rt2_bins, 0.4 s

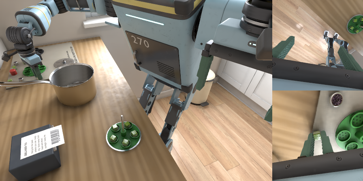R 438 -436 29, 0 -1 -100, 4 -100 1, 18. L 343 369 303, 0 0 -100, 0 -100 0, 110. Base. Camera 626 392 506, -57 -52 -64, -67 74 -1

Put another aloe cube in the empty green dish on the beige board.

0 128 128 128 128 128 128 220 128 128 128 128 128 128 0 128 128 128
